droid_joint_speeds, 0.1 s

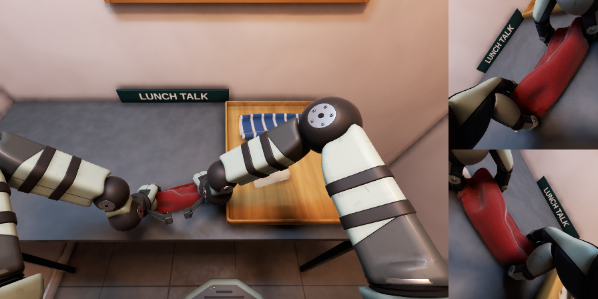R joints 103 -4 51 104 40 33 -14, 436 72 15, 0 1 -100, 89 46 1, 50, tips 12 10 104, 18 72 105, 3 74 105, -11 75 102. L joints 113 35 27 134 35 54 -8, 396 214 15, 1 0 -100, -100 -7 -1, 52, tips 13 -11 104, 18 -74 105, 4 -76 105, -10 -78 102. Torso joints 774. Base. Head 0 53. Camera 127 1 651, 61 0 -80, 0 -100 0

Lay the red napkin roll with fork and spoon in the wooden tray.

[0.00, 0.00, 0.00, 0.00, 0.00, 0.00, 0.00, 0.48, 0.000, 0.010, 0.000, 0.000, -0.014, 0.000, -0.003, -0.013, 0.000, 0.000, -0.015, 0.000, 0.00, 0.00, 0.00, 0.00, 0.00, 0.00, 0.00, 0.45, 0.000, -0.009, 0.000, 0.000, 0.015, 0.000, 0.000, 0.015, 0.000, 0.000, 0.013, 0.000, 0.000, 0.000, 0.000, 0.00, 0.00, 0.00]
